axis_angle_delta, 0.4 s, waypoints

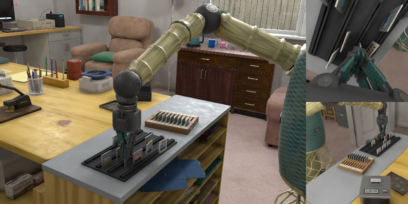R 628 337 57, 0 0 -100, -99 -15 0, 2. Camera 123 1116 550, 44 -84 -32, -88 -48 3

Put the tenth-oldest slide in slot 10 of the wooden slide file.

position: 0.0 0.0 1.0; gripper: 0.0
